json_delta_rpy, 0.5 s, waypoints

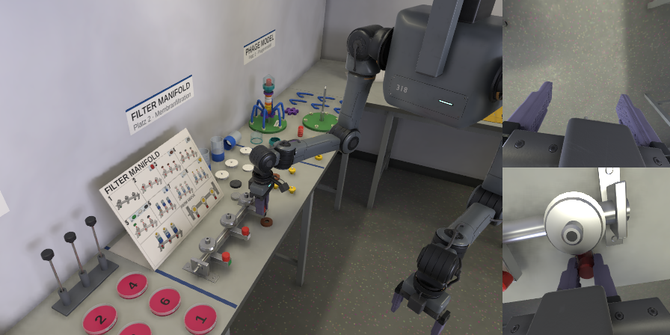R 438 -303 56, 0 0 -100, -93 -38 0, 23. L 438 274 61, 0 0 -100, 0 -100 0, 94. Base. Camera 1116 437 904, -54 -63 -56, -76 65 0

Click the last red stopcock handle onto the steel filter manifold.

{"right": {"position": {"x": -1.0, "y": 0.6, "z": 0.0}, "rotation": {"roll": 0.0, "pitch": 0.2, "yaw": -0.1}, "grip": 0.37}, "left": {"position": {"x": -0.1, "y": 0.9, "z": 0.8}}, "base": {"forward": 0.1, "left": 0.0, "turn_left": 0.0}}
